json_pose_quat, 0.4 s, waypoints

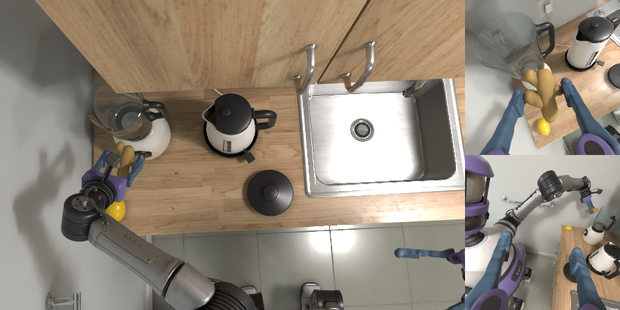R 329 -68 544, -19 89 -41, 97 10 -22, 100. L 609 493 345, 62 -16 -77, -26 -96 -2, 64. Camera 456 246 1247, 17 -2 -99, -5 -100 1
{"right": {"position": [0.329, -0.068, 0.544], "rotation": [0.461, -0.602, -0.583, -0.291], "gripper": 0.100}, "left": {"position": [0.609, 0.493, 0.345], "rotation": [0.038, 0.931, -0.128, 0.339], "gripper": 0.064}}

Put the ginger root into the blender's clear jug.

{"left": {"position": [0.680, 0.523, 0.419], "rotation": [0.046, 0.894, -0.097, 0.435], "gripper": 0.054}}
